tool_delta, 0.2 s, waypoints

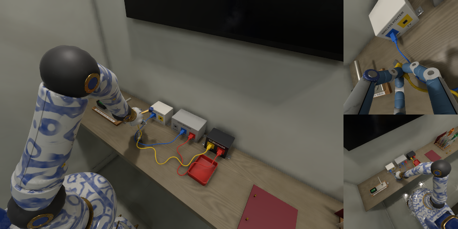R -155 592 643, 12 75 65, -15 66 -74, 4, tips 0 -4 142, 12 4 146, -13 4 146. Base. Camera 705, 2 65 76, 100 -2 0

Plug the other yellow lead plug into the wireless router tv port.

R516501516504513514504t500503499i469492479m531493480 B500500500
